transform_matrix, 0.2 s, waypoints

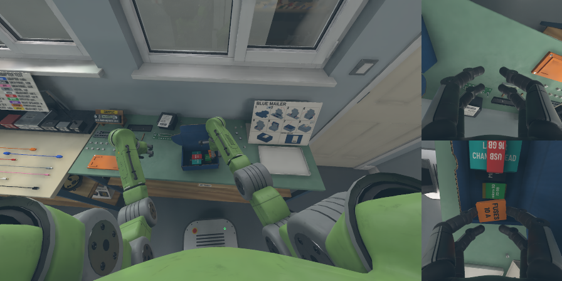R 525 -56 96, -1 -1 -100, 100 9 -1, 46, tips 18 -30 147, 18 31 147, -18 21 145, -18 -22 145. L 518 346 141, 26 4 -97, -17 99 0, 26, tips 18 21 147, 18 -21 147, -18 -21 147, -18 21 146. Base. Camera 105 -4 856, 56 -4 -83, -6 -100 0
right matrix: -0.092 0.996 -0.008 0.525 0.996 0.092 -0.006 -0.056 -0.005 -0.009 -1.000 0.096; gripper: 0.046; thumb: 0.018 -0.030 0.147; index: 0.018 0.031 0.147; middle: -0.018 0.021 0.145; ring: -0.018 -0.022 0.145
left matrix: -0.951 -0.171 0.256 0.518 -0.167 0.985 0.041 0.346 -0.259 -0.004 -0.966 0.141; gripper: 0.026; thumb: 0.018 0.021 0.147; index: 0.018 -0.021 0.147; middle: -0.018 -0.021 0.147; ring: -0.018 0.021 0.146
base: 0.000 0.000 0.000

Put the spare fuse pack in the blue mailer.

right matrix: -0.016 1.000 0.001 0.531 1.000 0.016 0.002 -0.032 0.002 0.001 -1.000 0.066; gripper: 0.031; thumb: 0.018 -0.025 0.146; index: 0.018 0.023 0.145; middle: -0.018 0.024 0.145; ring: -0.018 -0.024 0.145
left matrix: -0.952 -0.171 0.256 0.518 -0.166 0.985 0.040 0.347 -0.259 -0.005 -0.966 0.141; index: 0.018 -0.021 0.146
